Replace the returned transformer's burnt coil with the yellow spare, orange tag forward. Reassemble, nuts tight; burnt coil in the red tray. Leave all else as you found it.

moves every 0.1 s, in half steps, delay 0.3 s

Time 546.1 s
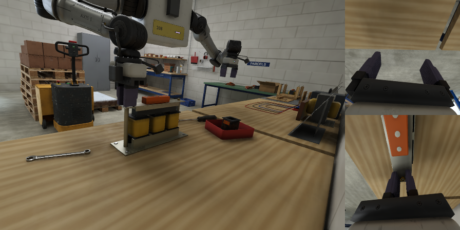C516 R474528370500600500578500437017e405458407 L595507535500600500419500442094e593477615

R500500502500378500500e500488496
R500500500500380500500
R500498498500378500500
R500500500500380500500
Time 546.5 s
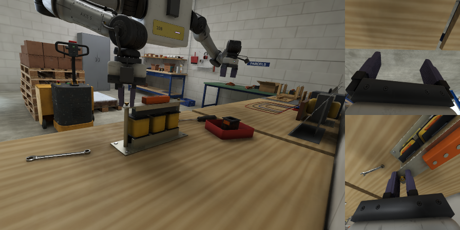C516 R475528370500600500595500530017e406456406 L595507535500600500419500442094e593477615

R500500500500378500500
R500500500500378500500e502490496
R500500500500380500500
R500500500500380500500
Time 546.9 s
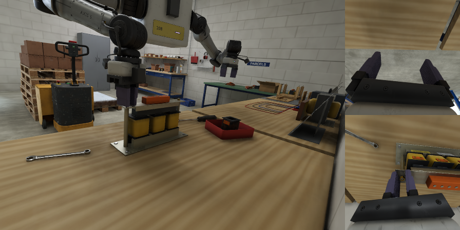C516 R474528370500600500539500592017e406455405 L595507535500600500419500442094e593477615

R500500500500378500500
R500500500500378500500
R500500500500378500500e502488496
R500500500500378500500
